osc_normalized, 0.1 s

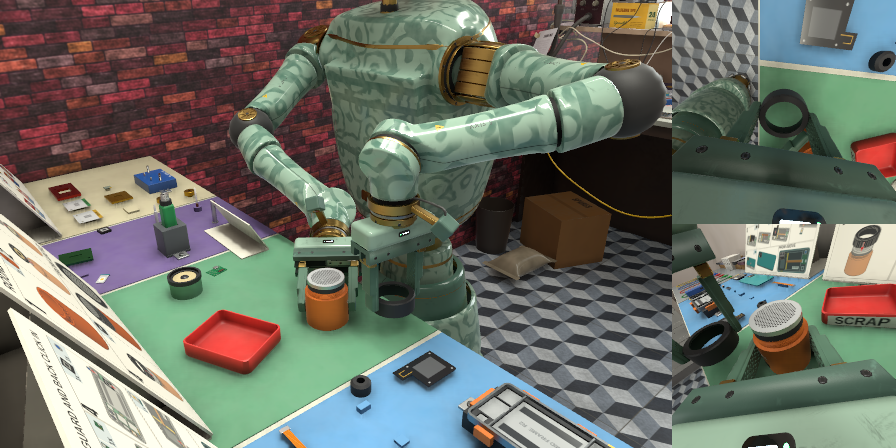R 498 287 31, 62 73 -27, 76 -65 -1, 63. L 434 362 54, 0 0 -100, 99 -12 0, 63. Base. Camera 902 844 478, -55 -72 -42, -78 62 -3

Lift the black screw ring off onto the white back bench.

[0.000, 0.000, 0.000, 0.000, 0.000, 0.000, 0.03, -0.001, 0.003, -0.043, 0.000, 0.000, 0.000, 0.04, 0.000, 0.000, 0.000]
